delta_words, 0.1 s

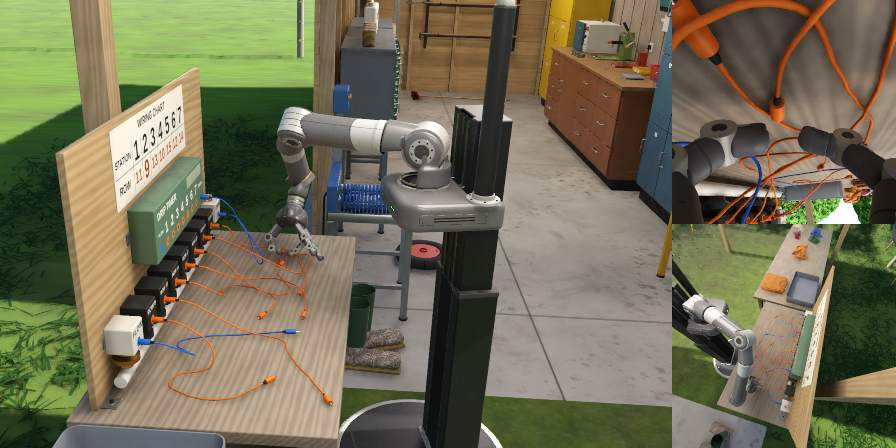R -153 968 2082, -17 80 -57, 90 -10 -41, 22, tips 0 -24 158, 30 123 158, 0 22 160, -30 124 157. Base. Camera 1005, 1 38 93, 100 -3 0

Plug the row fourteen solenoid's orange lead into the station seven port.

R left 2 down 20 near 3 tipaway 0 close 1t500499500i500502499m500501500r500500500 B500500500
